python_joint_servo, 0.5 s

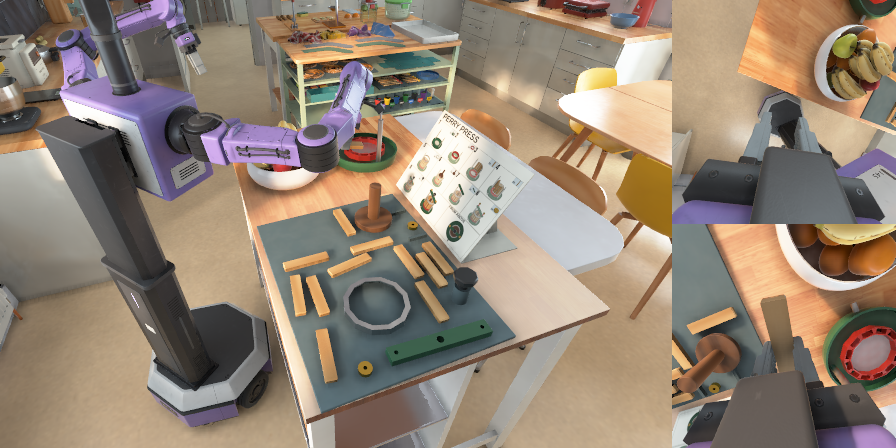R joints 97 81 92 100 -36 -122 -70, 456 -417 1097, -5 15 -99, 74 67 7, 26. L joints 123 61 81 107 -25 -105 56, 462 196 1229, 7 -34 -94, -44 -85 28, 34. Torso joints 827. Base. Camera -505 -974 1674, 66 41 -64, 52 -86 -1
right.servo_j([1.695, 1.412, 1.602, 1.738, -0.627, -2.127, -1.230])
right.gripper.move(0.026)
left.servo_j([2.148, 1.071, 1.422, 1.875, -0.440, -1.834, 0.981])
left.gripper.move(0.034)
torso.move(0.827)
base.move(0.000, 0.000, 0.000)

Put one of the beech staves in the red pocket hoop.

right.servo_j([1.839, 1.196, 1.629, 1.732, -0.334, -2.190, -0.743])
right.gripper.move(0.001)
left.servo_j([2.095, 1.178, 1.450, 1.937, -0.552, -1.533, 1.064])
